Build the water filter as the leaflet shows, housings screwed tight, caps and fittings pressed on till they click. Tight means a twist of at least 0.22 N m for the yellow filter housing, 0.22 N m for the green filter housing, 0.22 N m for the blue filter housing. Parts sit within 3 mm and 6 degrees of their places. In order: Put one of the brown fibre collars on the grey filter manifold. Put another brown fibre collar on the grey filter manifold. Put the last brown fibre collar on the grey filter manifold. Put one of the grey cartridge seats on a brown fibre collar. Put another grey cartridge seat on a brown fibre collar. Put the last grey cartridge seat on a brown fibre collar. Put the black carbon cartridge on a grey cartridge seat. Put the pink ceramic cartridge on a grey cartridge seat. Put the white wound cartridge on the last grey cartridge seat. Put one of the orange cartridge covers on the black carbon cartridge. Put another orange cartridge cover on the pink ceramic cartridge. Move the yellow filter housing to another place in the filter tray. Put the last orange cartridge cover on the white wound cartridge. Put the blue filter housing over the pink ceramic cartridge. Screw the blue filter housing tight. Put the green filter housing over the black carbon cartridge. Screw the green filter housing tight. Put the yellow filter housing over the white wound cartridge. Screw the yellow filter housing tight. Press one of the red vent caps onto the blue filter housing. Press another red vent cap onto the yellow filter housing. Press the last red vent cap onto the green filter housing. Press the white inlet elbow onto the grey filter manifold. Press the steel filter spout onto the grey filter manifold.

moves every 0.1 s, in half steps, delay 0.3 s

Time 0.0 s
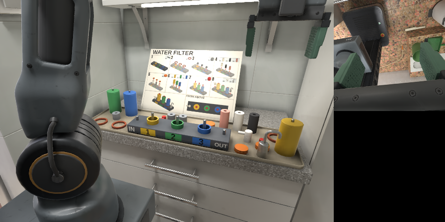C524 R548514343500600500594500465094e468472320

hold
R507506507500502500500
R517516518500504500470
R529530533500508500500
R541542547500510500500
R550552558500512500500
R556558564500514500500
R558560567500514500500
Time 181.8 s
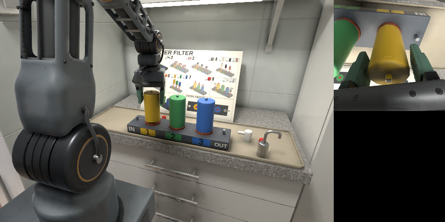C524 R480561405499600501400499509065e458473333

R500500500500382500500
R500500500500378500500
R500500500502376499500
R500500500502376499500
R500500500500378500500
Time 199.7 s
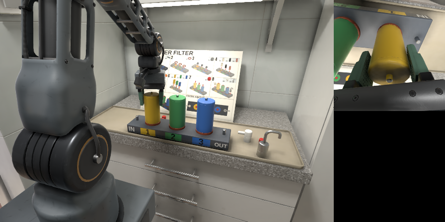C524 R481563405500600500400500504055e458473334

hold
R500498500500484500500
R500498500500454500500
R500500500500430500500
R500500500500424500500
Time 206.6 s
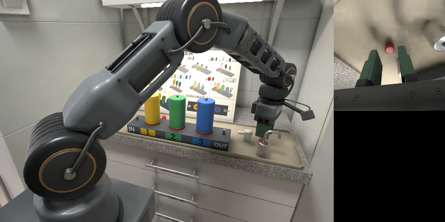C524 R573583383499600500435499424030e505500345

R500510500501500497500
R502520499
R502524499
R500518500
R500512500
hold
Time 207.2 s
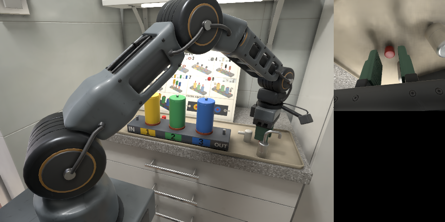C524 R573587383500600500435500424030e506501346

hold
R500500500500500500470
hold
hold
hold
hold
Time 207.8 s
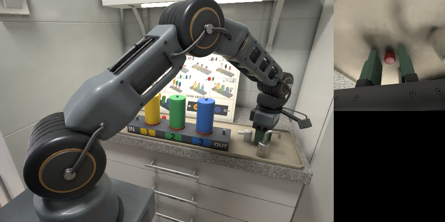C524 R573589383500600500435500424030e507502346

hold
hold
hold
R500480500
R497460499
R489434502
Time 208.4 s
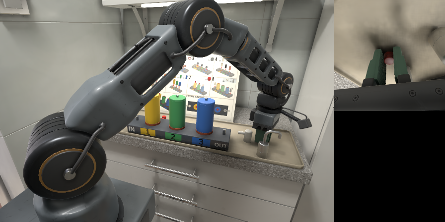C524 R573589383500600500435500424016e507502346

R478420503
R460412505
R442414507
R425422509
R414432511
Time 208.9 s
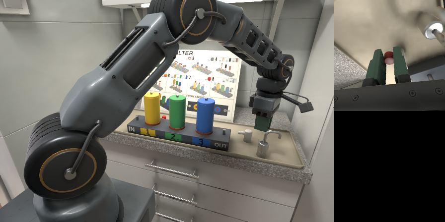C524 R568572384500600500435501424016e500493343

R408438513
R407442511
R405442512
R407444511
R417456512
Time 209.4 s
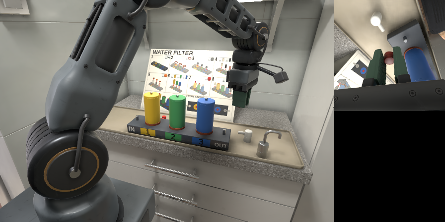C524 R546554387501600500435501424016e482480337

R429474508
R452498507
R473514503
R491516501
hold
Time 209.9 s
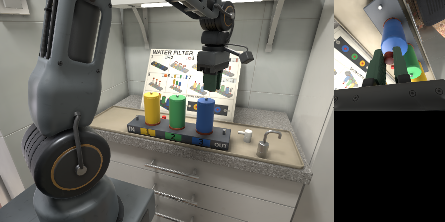C524 R527545389500600500435500424016e469474332

hold
hold
R501504502
R501510502
R501514502
R500514500
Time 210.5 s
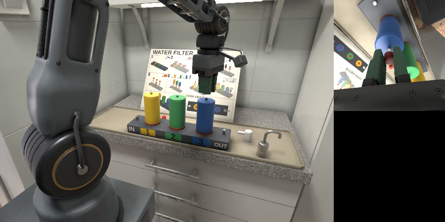C524 R525547389500600500435500424016e468474331

R500512500
R500510500
R500510500
R500512500
R500520500
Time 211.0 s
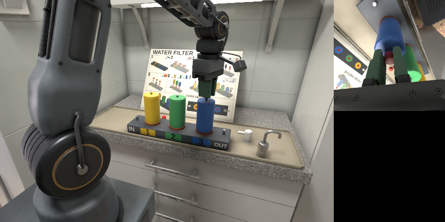C524 R525551389500600500435500424016e469474332

R500528500
R501530502
R501530502
hold
hold
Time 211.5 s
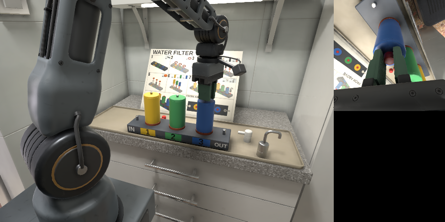C524 R525553389501600501435501424016e469474332

R501522502
R500512500
R500504500
R500496500
R500494500
hold
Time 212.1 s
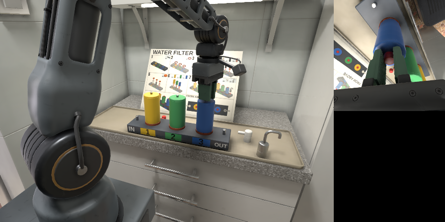C524 R525553389500600500435500424016e469474332

hold
R500494500500500500510
R500494500500500500509
hold
hold
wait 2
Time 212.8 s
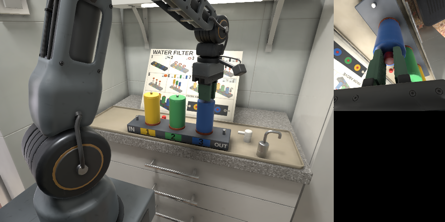C524 R525553389500600500435500424016e469474332

R500490500
R498470501500498500500
R488460515500484500500
R470464539500460500500
R454486561500438500500
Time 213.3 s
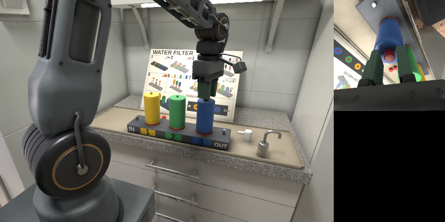C524 R525549389500600500436500423025e468474332

R441510575500422500500
R437528579500414500500
R437532582500412500500
R437532582500414500500
R437532582501414502500
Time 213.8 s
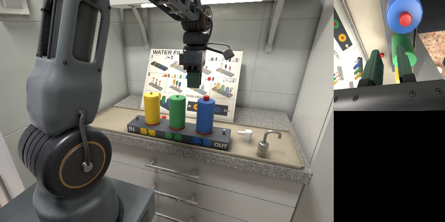C524 R513547404500600500487500401025e467475337

R437538582501414502500
R437546579500416500500
R449566565500430500500
R467592541501454502500
R484602520501478502500
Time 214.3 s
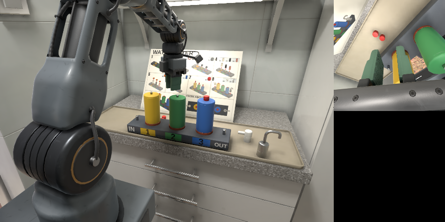C524 R497557425500600500560500420025e467481351

R494594506
R500574500502498499500
R502554499
R502532499
R500514500
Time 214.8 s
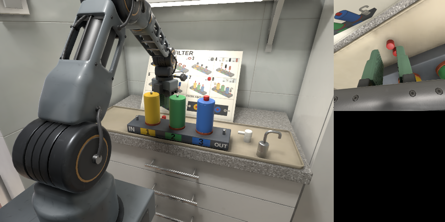C524 R492580431500600500577500436025e468488362

hold
hold
hold
R501510502
R502522503498502501500
R502524503
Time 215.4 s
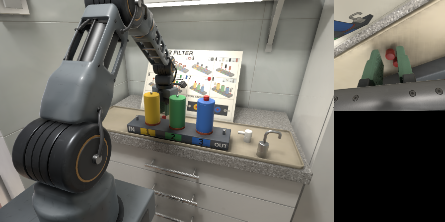C524 R492584431500600500577500436025e469489363

R500518500
R499510498
R500506500
hold
hold
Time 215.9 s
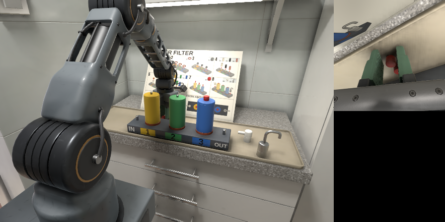C524 R492588432500600500576500435025e470491365

R500500500500500500475
hold
hold
hold
hold
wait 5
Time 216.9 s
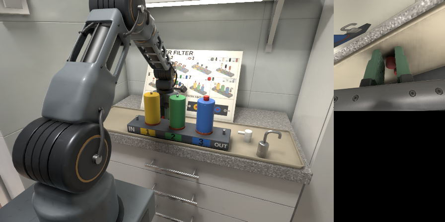C524 R492589432500600500576500435018e470491366

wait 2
R500482500
R500460500
R500434500
R499420498
R501406497
R497400492
